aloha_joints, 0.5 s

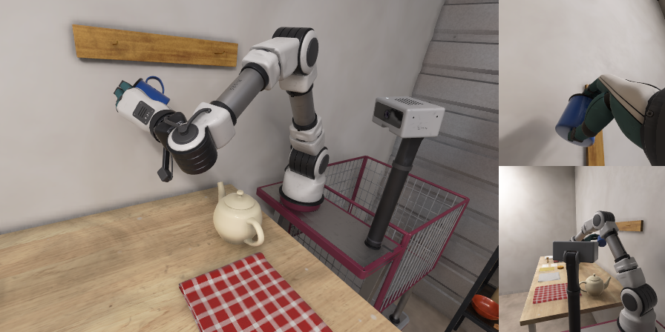R joints -17 29 4 94 -95 105 60, 836 -139 354, -36 -92 -14, 79 -38 49, 69, tips 15 2 125, 20 96 127, 4 77 125, -13 85 122. Camera 992 500 514, -55 -73 -41, -82 56 11
[-0.297, 0.498, 0.070, 1.647, -1.663, 1.825, 1.054, 0.72, 0.015, 0.002, 0.125, 0.020, 0.096, 0.127, 0.004, 0.077, 0.125, -0.013, 0.085, 0.122]

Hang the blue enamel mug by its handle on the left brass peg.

[-0.311, 0.467, 0.006, 1.743, -1.920, 1.726, 0.813, 0.56, 0.015, 0.035, 0.122, 0.021, 0.083, 0.129, 0.004, 0.069, 0.124, -0.013, 0.083, 0.122]
